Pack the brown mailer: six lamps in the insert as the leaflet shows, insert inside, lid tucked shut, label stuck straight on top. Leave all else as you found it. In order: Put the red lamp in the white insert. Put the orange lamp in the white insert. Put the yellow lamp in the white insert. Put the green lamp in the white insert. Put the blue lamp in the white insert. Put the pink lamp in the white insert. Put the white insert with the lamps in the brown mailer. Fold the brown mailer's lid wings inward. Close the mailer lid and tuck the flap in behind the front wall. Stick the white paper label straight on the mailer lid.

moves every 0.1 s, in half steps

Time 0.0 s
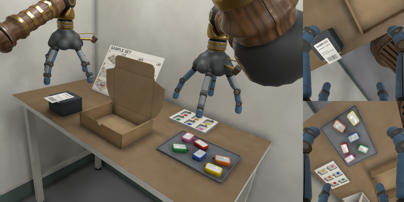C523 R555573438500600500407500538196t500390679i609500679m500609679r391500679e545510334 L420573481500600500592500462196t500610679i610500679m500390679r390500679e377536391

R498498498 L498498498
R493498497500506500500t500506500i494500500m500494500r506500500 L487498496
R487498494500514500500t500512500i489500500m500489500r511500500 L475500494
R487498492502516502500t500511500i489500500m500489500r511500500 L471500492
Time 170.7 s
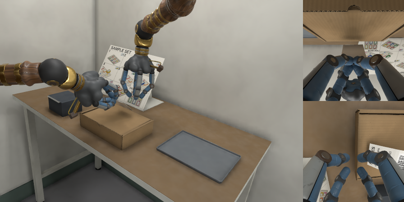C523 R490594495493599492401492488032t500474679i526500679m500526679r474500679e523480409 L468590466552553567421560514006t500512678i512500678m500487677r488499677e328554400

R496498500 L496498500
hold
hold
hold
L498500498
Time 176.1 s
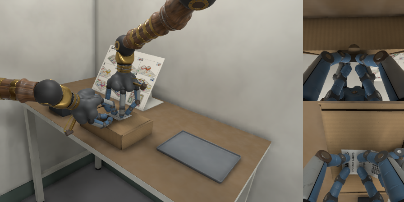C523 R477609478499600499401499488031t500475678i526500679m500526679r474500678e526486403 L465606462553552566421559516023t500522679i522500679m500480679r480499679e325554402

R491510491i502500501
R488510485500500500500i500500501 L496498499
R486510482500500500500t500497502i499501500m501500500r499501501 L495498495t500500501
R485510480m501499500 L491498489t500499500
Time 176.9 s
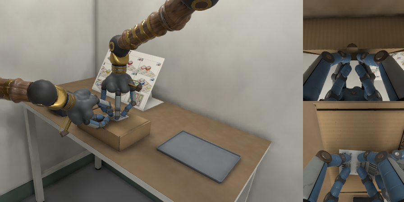C523 R473609473500600500401500487031t500476679i526501679m500526679r475501679e528486401 L462605459553552567421559516026t500525681i521500679m500480679r480499679e321553405

R485508476t500495502e500506496 L474484471t500494497
R485508476i500499499 L467476476t500493497
R485506478500500500500t500493503i500498500 L456470485t500493496
R488506481t500492503r497498502 L447466495t500492496
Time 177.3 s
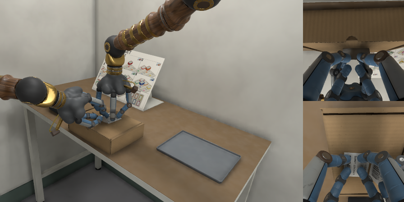C523 R469609468500600500401500487029t500477678i525501678m500526678r476502678e529486400 L455601455553552566421560516026t500525681i521500679m500480679r480499679e314550409

R492508487t500491503m500500501 L440460501t500490495
R499510492t500493503 L434456506t500489494e443474529
L438462508t500498499e446476523
R499508494i501500500 L452470506t500503502
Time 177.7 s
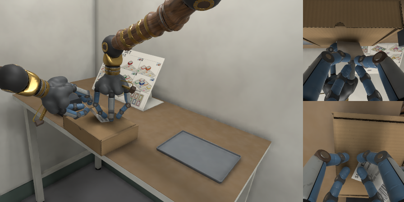C523 R468609467500600501401500487033t500472679i525499679m500524678r474500679e529486400 L442593456553552566421560516016t500516676i523500680m500480679r480499679e301544416

Rt500497502r500500499 L468480504t500505503i497500499
Rt500498501 L484490500
hold
hold
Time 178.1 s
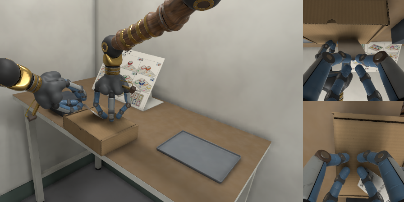C523 R468609467501600501401501487033t500473679i526499679m500525679r474500678e529486400 L437591456553552566421559516021t500520679i520500679m500480679r480499679e297542418

hold
Rt500498502
hold
R500508496 L502498500
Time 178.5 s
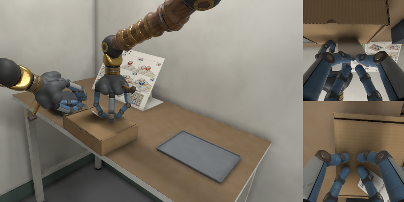C523 R468609467501600501401501487032t500474679i526499679m500525679r474500678e529486400 L438591456553552567421559516021t500520679i520500679m500480679r480499679e297542418

R501510496 L506498501
R506510501 L512500502
R513510506 L521500505i500501500
R520510512t500495502 L527500507
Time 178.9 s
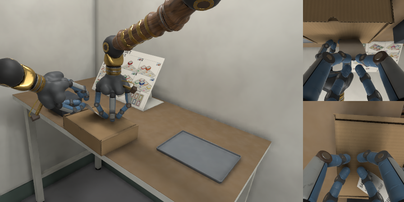C523 R469609468500600500401500487030t500477678i526499679m500526679r474500678e529487400 L440590457553552567421559516021t500520679i520500679m500480679r480499679e300543417

R526510517r500500501 L530498510
R529508519t500493503 L531498510
R530508518t500492503m498500500 L529500508i501500500
R530510518t500491504e497498504 L529500508
